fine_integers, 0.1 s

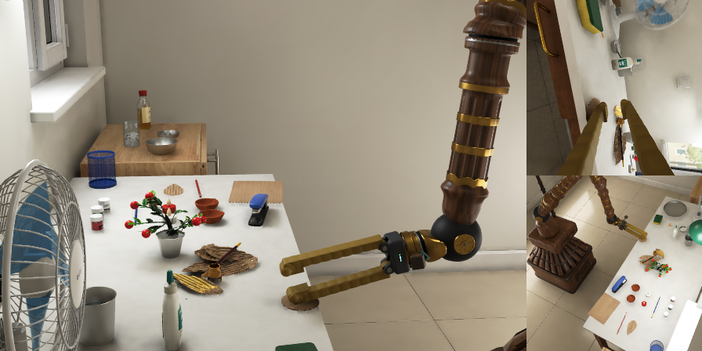R 905 250 47, 97 0 -25, 25 -1 97, 34. Camera 1063 1438 598, -8 -96 -28, -100 8 0
90531,25025,4670,13991,13909,10809,3389

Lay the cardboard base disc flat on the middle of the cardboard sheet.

89663,24748,4334,14059,13976,10715,3557
